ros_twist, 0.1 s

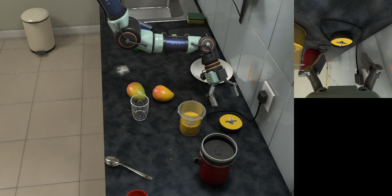R 497 -184 90, 29 -63 -72, 91 41 1, 96. Camera 70 -1102 1004, 9 73 -68, 99 -12 0

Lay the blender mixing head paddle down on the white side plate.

twist: {linear: {x: 0.003, y: 0.001, z: -0.089}, angular: {x: 0.00, y: 0.00, z: 0.00}}
gripper: {position: 0.096}
